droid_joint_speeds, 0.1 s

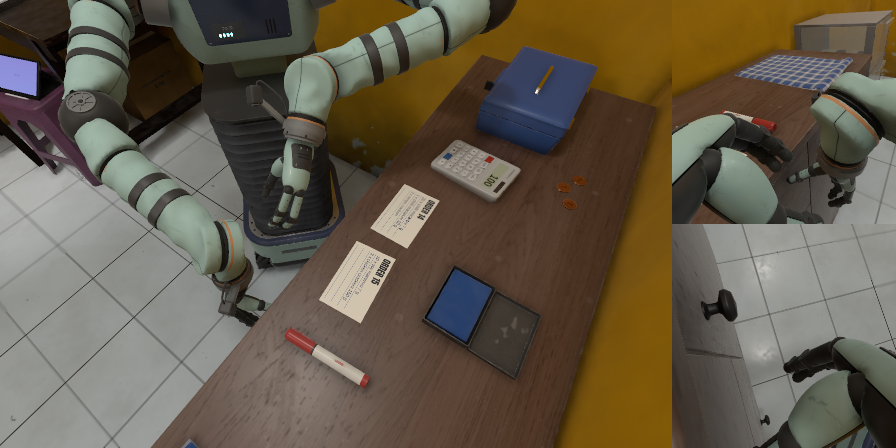R joints 91 24 -83 49 -118 77 -49, 673 -37 702, 28 62 -74, -14 -73 -67, 81, tips 12 -9 104, 18 89 104, 3 90 105. L joints 99 57 -84 118 57 -63 144, 563 12 887, 11 -60 -79, -98 -18 0, 50, tips 13 -8 105, 18 -70 106, 3 -70 105. Torso joints 139. Camera 899 78 1313, -55 6 -83, 16 99 -4

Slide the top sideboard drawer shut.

[0.00, 0.00, 0.00, 0.00, 0.00, 0.00, 0.00, 0.00, 0.000, 0.000, 0.000, 0.000, 0.000, 0.000, 0.000, 0.000, 0.000, 0.00, 0.00, 0.00, 0.00, 0.00, 0.00, 0.00, 0.38, 0.000, 0.000, 0.000, 0.000, 0.000, 0.000, 0.000, 0.000, 0.000, 0.000]
